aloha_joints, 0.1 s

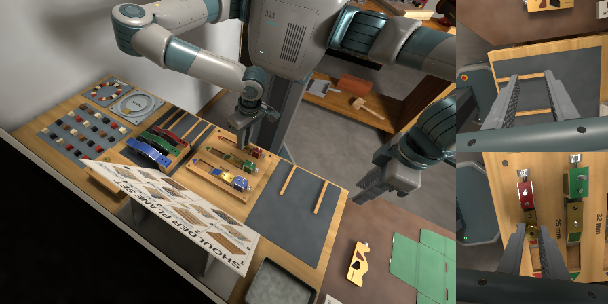R joints 95 11 -103 119 -92 77 -145, 432 39 56, 0 0 -100, 96 -29 0, 21. L joints 110 70 -103 118 -82 92 -43, 492 407 169, 0 0 -100, 100 -2 0, 40. Torso joints 730. Base. Camera 870 210 649, -51 -28 -81, -51 86 3
[1.917, 1.227, -1.798, 2.067, -1.423, 1.600, -0.759, 0.31, 1.656, 0.185, -1.793, 2.070, -1.602, 1.347, -2.536, 0.17, 0.730, 0.000, 0.000, 0.000]

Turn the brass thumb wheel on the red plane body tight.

[1.918, 1.227, -1.798, 2.066, -1.423, 1.601, -0.760, 0.31, 1.647, 0.185, -1.786, 2.068, -1.606, 1.358, -2.047, 0.00, 0.730, 0.000, 0.000, 0.000]
